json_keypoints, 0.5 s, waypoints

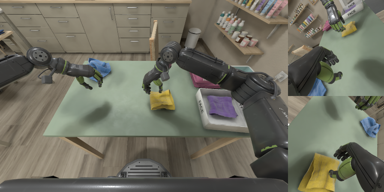R 471 -54 84, -4 -29 -96, 18 94 -29, 45, tips 15 17 125, 21 77 126, 4 77 125, -13 77 122, -28 79 110. L 480 249 116, 5 -13 -99, -35 92 -14, 31, tips 15 -24 124, 21 -70 125, 4 -70 125, -12 -71 122, -27 -72 109. Base. Head 0 52. Camera 98 1 523, 62 0 -79, 0 -100 0
{"right": {"points": [476.3, -19.7, 199.0, 465.3, -84.4, 93.5, 477.1, -23.7, 74.8], "thumb": [14.5, 17.3, 124.6], "index": [21.0, 76.8, 125.6], "middle": [4.1, 77.0, 125.5], "ring": [-12.8, 77.2, 121.8], "little": [-27.8, 79.0, 109.6]}, "left": {"points": [474.5, 265.5, 234.3, 471.5, 272.9, 111.9, 489.5, 225.9, 119.2], "thumb": [14.7, -24.0, 124.3], "index": [21.0, -69.9, 125.3], "middle": [4.2, -69.8, 125.4], "ring": [-12.4, -70.6, 122.0], "little": [-27.3, -72.4, 109.4]}, "base": [0.0, 0.0, 0.000], "head": [-0.001, 0.906]}

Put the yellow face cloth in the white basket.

{"right": {"points": [478.0, -7.8, 194.0, 475.5, -79.6, 92.6, 477.2, -18.6, 70.2], "thumb": [14.7, 17.7, 124.6], "index": [20.9, 77.1, 125.6], "middle": [4.1, 77.3, 125.5], "ring": [-12.8, 77.4, 121.8], "little": [-27.7, 78.4, 109.6]}, "left": {"points": [474.4, 265.2, 234.6, 471.4, 272.7, 112.2, 489.5, 225.6, 119.5], "thumb": [14.8, -23.3, 124.4], "index": [21.0, -70.3, 125.3], "middle": [4.2, -70.5, 125.4], "little": [-27.3, -72.6, 109.4]}}
